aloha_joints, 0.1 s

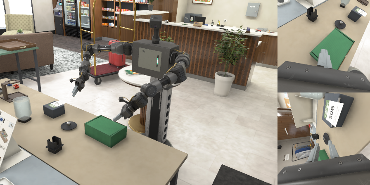R joints 81 70 -118 107 12 -20 -19, 614 -392 146, 86 29 -43, -32 -35 -88, 29. L joints 92 23 -115 56 -24 30 -98, 762 144 176, 33 -63 -71, -88 -47 0, 0. Torso joints 754. Base. Camera 1729 908 904, -78 -48 -40, -55 84 5
[1.609, 0.398, -2.009, 0.973, -0.420, 0.516, -1.716, 0.00, 1.410, 1.216, -2.061, 1.872, 0.213, -0.343, -0.334, 0.27, 0.754, 0.000, 0.000, 0.000]

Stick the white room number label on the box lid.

[1.610, 0.399, -2.009, 0.975, -0.419, 0.514, -1.717, 0.00, 1.404, 1.267, -2.031, 1.848, 0.175, -0.305, -0.156, 0.27, 0.754, 0.000, 0.000, 0.000]
